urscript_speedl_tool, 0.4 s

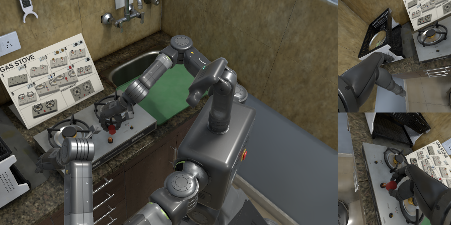R -170 1069 917, 1 100 0, -100 1 2, 20, tips 15 28 124, 24 65 126, 6 62 125, -10 43 56, -22 42 51. L -282 929 605, 0 100 0, 89 0 -45, 96, tips 15 12 123, 21 -106 124, 4 -106 125, -13 -107 122, -28 -104 102. Base. Camera 2039, 4 72 69, 100 -6 0

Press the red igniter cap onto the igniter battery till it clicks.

speedl(in_tool([0.024, 0.024, 0.042, 0.00, -0.01, 0.02]), a=5) # right
rq_move(240) # right
set_thumb([0.000, 0.000, 0.000]) # right
set_index([0.000, 0.000, 0.000]) # right
set_middle([0.000, 0.000, 0.000]) # right
set_ring([0.000, 0.000, 0.000]) # right
set_little([0.000, 0.000, 0.000]) # right
speedl(in_tool([0.002, 0.000, 0.000, 0.00, 0.00, 0.00]), a=5) # left
rq_move(0) # left
set_thumb([0.000, 0.000, 0.000]) # left
set_index([0.000, 0.000, 0.000]) # left
set_middle([0.000, 0.000, 0.000]) # left
set_ring([0.000, 0.000, 0.000]) # left
set_little([0.000, 0.000, 0.000]) # left
set_base([0.000, 0.000, 0.000])
